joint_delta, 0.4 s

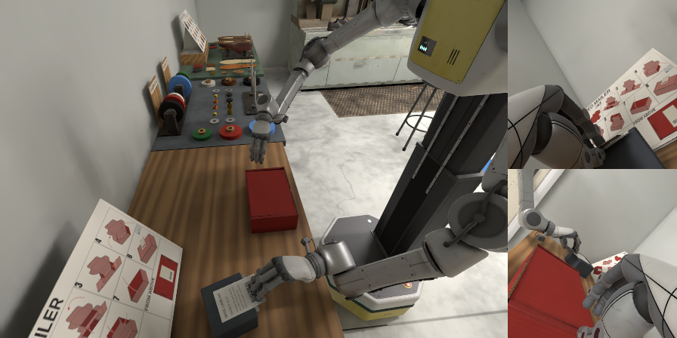R joints 37 43 -73 75 -17 23 59, 614 -89 121, 22 43 -88, 26 84 47, 23, tips 15 31 134, 25 70 135, 6 70 135, -11 72 131. L joints 26 36 -71 47 -74 -66 156, 693 379 81, 83 24 -50, -48 -13 -87, 0, tips 17 -42 134, 25 -58 135, 6 -58 135, -12 -55 132. Torso joints 925. Base. Camera 718 653 715, -8 -75 -65, -99 13 -2

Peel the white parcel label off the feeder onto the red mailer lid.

R500500500500500500500501t499500500i501500500m500500500r500500500 L497512506529506501482500t501488496i498506498m500504498r501504498 B500500500
